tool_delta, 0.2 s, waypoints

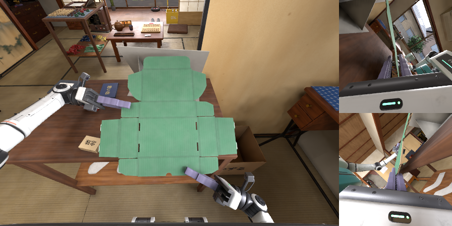R 67 498 149, -89 -27 38, -1 82 57, 3. L -159 380 353, 98 9 -17, 1 -89 -46, 26. Base. Head 0 50. Camera 1276, 0 77 64, 100 0 0

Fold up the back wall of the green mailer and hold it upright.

R500500500500500500499 L500500537500500500500 B500500500 E499500
